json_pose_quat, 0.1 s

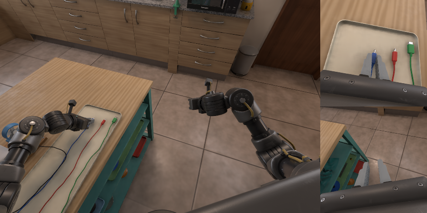R 571 -319 142, 70 -7 -71, -9 -100 0, 22. L 683 207 29, 51 -38 -77, -60 -80 0, 11. Camera 125 -21 712, 62 -17 -77, -27 -96 0
{"right": {"position": [0.571, -0.319, 0.142], "rotation": [0.019, 0.925, -0.042, 0.378], "gripper": 0.022}, "left": {"position": [0.683, 0.207, 0.029], "rotation": [0.107, 0.893, -0.298, 0.319], "gripper": 0.011}}

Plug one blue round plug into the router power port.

{"left": {"position": [0.675, 0.213, 0.047], "rotation": [0.097, 0.902, -0.270, 0.322], "gripper": 0.000}}
